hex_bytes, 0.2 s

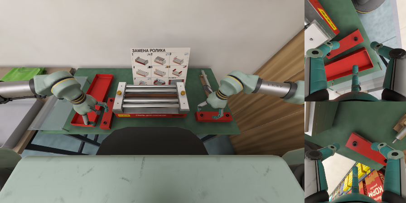R 331 540 285, 0 100 0, 100 0 0, 86, tips 0 -51 147, 45 26 147, -44 25 147. L -302 499 236, 1 100 0, -2 0 -100, 85, tips 0 50 146, 44 -26 146, -44 -25 147. Base. Head 0 57. Camera 660, 0 84 54, 100 0 0

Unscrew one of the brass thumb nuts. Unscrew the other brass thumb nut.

8038037B180080080065080080080080080080080080080080180577780080080065D800800800800800800800800800800800800800800
